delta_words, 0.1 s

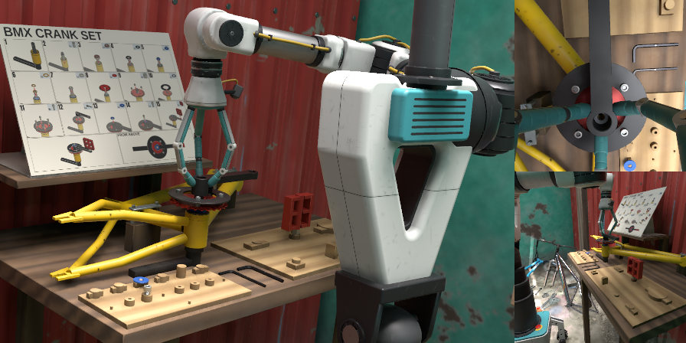R -72 358 1484, 4 100 1, 23 0 -97, 26, tips 0 -17 198, 17 10 199, -18 11 199. Base. Camera 531, 2 22 98, 99 -11 0

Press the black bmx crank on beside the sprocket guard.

R down 7 tipaway 0 open 7t500527490i454477475m542478479
